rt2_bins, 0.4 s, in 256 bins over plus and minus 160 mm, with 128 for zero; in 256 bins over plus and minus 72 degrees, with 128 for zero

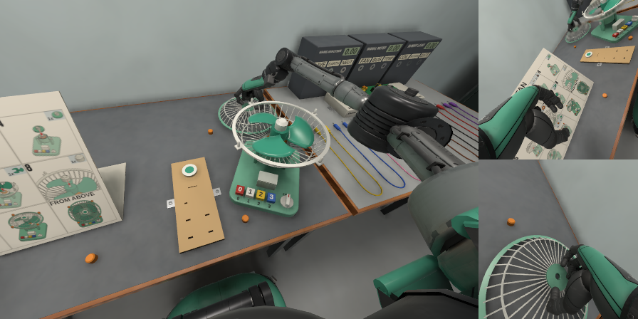R 703 -260 45, 0 0 -100, 70 71 1, 27, tips 16 18 107, 16 76 108, 6 45 66, -10 42 59, -22 40 53. L 302 390 245, 0 0 -100, -83 55 0, 39, tips 15 -20 124, 24 -74 125, 6 -74 125, -10 -40 66, -21 -39 59. Base. Camera 154 -26 446, 59 -23 -77, -30 -95 5

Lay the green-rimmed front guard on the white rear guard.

0 128 128 143 128 128 128 224 128 130 128 128 126 127 128 128 127 128 128 127 128 129 128 128 128 128 128 128 128 152 128 128 128 128 128 128 128 128 128 128 128 128 128 128 128 128 128 128
